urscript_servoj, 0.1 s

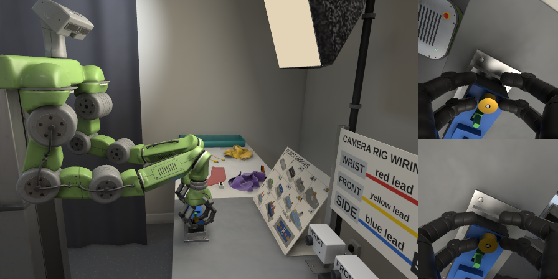R joints -16 -17 83 39 48 -132 -141, 490 -85 53, 0 0 -100, -90 -43 0, 25, tips 19 -20 131, 18 21 131, -18 22 130, -18 -21 130. L joints -14 -22 88 38 48 -132 -92, 478 96 54, 0 0 -100, 91 42 0, 27, tips 18 21 131, 18 -22 131, -18 -22 130, -18 21 131. Torso joints 692. Base. Camera 406 -982 604, 13 96 -25, 99 -13 2
servoj([-0.2708, -0.2996, 1.4532, 0.6768, 0.8447, -2.3086, -2.4683]) # right
rq_move(204) # right
set_thumb([0.019, -0.020, 0.131]) # right
set_index([0.018, 0.021, 0.131]) # right
set_middle([-0.018, 0.022, 0.130]) # right
set_ring([-0.018, -0.021, 0.130]) # right
servoj([-0.2526, -0.3801, 1.5293, 0.6711, 0.8371, -2.2992, -1.6108]) # left
rq_move(201) # left
set_thumb([0.018, 0.021, 0.131]) # left
set_index([0.018, -0.022, 0.131]) # left
set_middle([-0.018, -0.022, 0.130]) # left
set_ring([-0.018, 0.021, 0.131]) # left
set_torso([0.692])
set_base([0.000, 0.000, 0.0000])

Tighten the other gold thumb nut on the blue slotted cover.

servoj([-0.2700, -0.2985, 1.4526, 0.6754, 0.8450, -2.3084, -2.4678]) # right
rq_move(222) # right
set_thumb([0.019, -0.019, 0.130]) # right
set_index([0.018, 0.018, 0.129]) # right
set_middle([-0.018, 0.019, 0.129]) # right
set_ring([-0.018, -0.018, 0.129]) # right
servoj([-0.2536, -0.3878, 1.5284, 0.6810, 0.8326, -2.2937, -1.6168]) # left
rq_move(223) # left
set_thumb([0.018, 0.018, 0.130]) # left
set_index([0.018, -0.016, 0.129]) # left
set_middle([-0.018, -0.016, 0.128]) # left
set_ring([-0.018, 0.015, 0.129]) # left
set_base([0.000, 0.000, 0.0001])
